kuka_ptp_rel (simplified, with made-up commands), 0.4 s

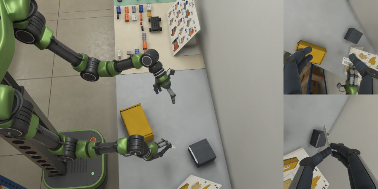R joints 6 10 100 -3 -84 -46, 673 -226 1038, 78 35 -52, 27 56 79, 0, tips 0 -5 143, 12 5 146, -12 6 146. L joints -11 31 90 34 -77 145, 685 15 1135, 14 -22 -97, 59 -76 26, 95, tips 0 56 145, 12 -55 146, -12 -55 147. Torso joints 748. Base. Camera 544 -686 2419, 1 49 -87, 100 -7 -3

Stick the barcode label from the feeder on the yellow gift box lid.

R: PTP_REL {A1 -3.99, A2 -2.16, A3 4.78, A4 -3.04, A5 -4.65, A6 5.02}
L: PTP_REL {A1 1.52, A2 -8.48, A3 9.49, A4 5.32, A5 3.88, A6 -1.32}
L: GRIP(94.6)
